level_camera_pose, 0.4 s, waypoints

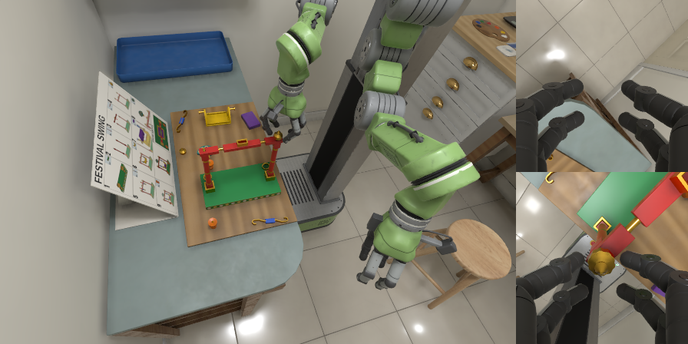R 108 554 502, 1 100 0, -87 1 50, 33, tips 19 -24 147, 18 25 146, -18 23 146, -18 -23 146. L 276 538 124, -5 94 -34, -42 -33 -85, 36, tips 18 26 147, 18 -26 146, -18 -26 146, -18 26 146. Base. Camera 813, 6 84 54, 100 -8 0
R527639375501600500413501550033t500500500i500500500m500500500r500500500 L569635281495594466458467415036t500500500i500500500m500500500r500500500 B500500500

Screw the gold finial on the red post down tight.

R526637376501600501404501528031t500501500i500498500r500499500 Li500499500
